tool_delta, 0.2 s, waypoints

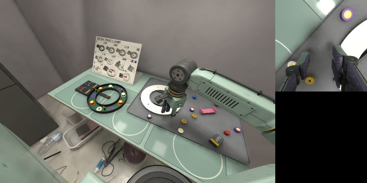R 151 434 305, 0 100 1, -28 -1 96, 38. Base. Head 28 43. Camera 520, 0 68 73, 100 0 0

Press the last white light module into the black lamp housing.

R469454504501500500500 B500500500
